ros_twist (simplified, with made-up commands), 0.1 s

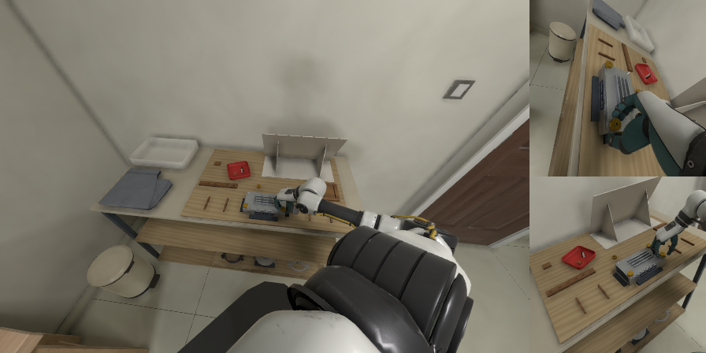R 357 -412 80, 0 -1 -100, 97 25 -1, 32, tips 15 23 124, 24 69 125, 6 71 126, -10 40 66, -22 40 59. Base. Head -39 45. Camera 52 -57 760, 55 -44 -71, -63 -78 0

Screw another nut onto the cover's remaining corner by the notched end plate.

twist: {linear: {x: 0.000, y: 0.000, z: 0.000}, angular: {x: -0.04, y: 0.01, z: 1.25}}
gripper: {position: 0.032}
thumb: {thumb_x: 0.000, thumb_y: 0.000, thumb_z: 0.000}
index: {index_x: 0.000, index_y: 0.000, index_z: 0.000}
middle: {middle_x: 0.000, middle_y: 0.000, middle_z: 0.000}
ring: {ring_x: 0.000, ring_y: 0.000, ring_z: 0.000}
little: {little_x: 0.009, little_y: -0.011, little_z: 0.006}
cmd_vel: {linear: {x: 0.000, y: 0.000}, angular: {z: 0.00}}
head: {pan: 0.00, tilt: 0.00}
